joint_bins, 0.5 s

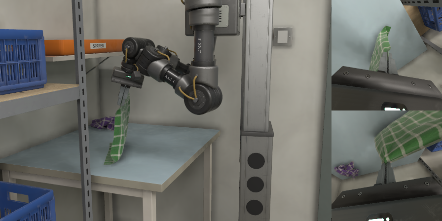R joints 4 5 -29 124 4 -98 29, 444 -103 1021, 43 15 -89, 0 99 16, 2. L joints -6 2 -19 133 -4 -108 -47, 374 156 1012, 31 -8 -95, 90 36 26, 2. Torso joints 945. Base. Camera -79 1489 1236, 21 -96 -18, -98 -21 -1

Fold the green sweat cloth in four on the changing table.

112 132 126 125 132 124 142 4 112 133 117 120 121 134 140 7 128 128 128 128
